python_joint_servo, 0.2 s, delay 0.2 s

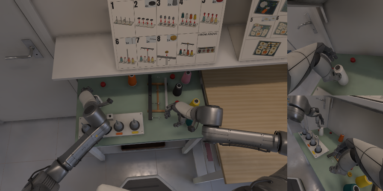R joints 28 64 -71 127 25 -36 62, 454 -158 903, -17 30 -94, 87 49 0, 37, tips 14 24 134, 25 77 135, 7 77 135, -11 44 71. L joints 15 26 -44 95 -22 -70 100, 633 216 844, 35 -11 -93, -75 -63 -21, 53, tips 13 -16 134, 26 -85 136, 7 -85 135, -11 -44 71. Torso joints 848. Base. Camera 151 -5 1884, 41 -3 -91, -8 -100 0
right.servo_j([0.485, 1.126, -1.234, 2.224, 0.442, -0.620, 1.083])
right.gripper.move(0.037)
right.move_thumb(0.014, 0.024, 0.134)
right.move_index(0.025, 0.077, 0.135)
right.move_middle(0.007, 0.077, 0.135)
right.move_ring(-0.011, 0.044, 0.071)
left.servo_j([0.260, 0.447, -0.763, 1.654, -0.381, -1.230, 1.750])
left.gripper.move(0.053)
left.move_thumb(0.013, -0.016, 0.134)
left.move_index(0.026, -0.085, 0.136)
left.move_middle(0.007, -0.085, 0.135)
left.move_ring(-0.011, -0.044, 0.071)
torso.move(0.848)
base.move(0.000, 0.000, 0.000)

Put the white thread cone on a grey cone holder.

right.move_middle(0.007, 0.078, 0.135)
right.move_ring(-0.011, 0.043, 0.071)
left.servo_j([0.246, 0.419, -0.773, 1.550, -0.429, -1.147, 1.801])
left.gripper.move(0.044)
left.move_thumb(0.014, -0.022, 0.134)
left.move_index(0.026, -0.079, 0.135)
left.move_middle(0.007, -0.080, 0.135)
left.move_ring(-0.011, -0.044, 0.070)
